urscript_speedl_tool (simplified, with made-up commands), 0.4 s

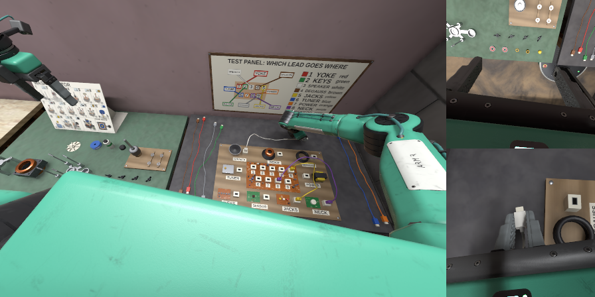R 465 687 505, 71 71 0, 11 -10 -99, 17. L -503 295 362, 0 100 0, 98 0 -20, 110. Base. Camera 762, 0 85 53, 100 0 0

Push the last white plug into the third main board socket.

right: speedl(in_tool([0.048, 0.057, -0.155, 0.09, -0.57, -0.73]), a=5)
right: rq_move(255)
left: speedl(in_tool([0.000, 0.000, 0.000, 0.00, 0.00, 0.00]), a=5)
left: rq_move(0)
set_base([0.000, 0.000, 0.000])
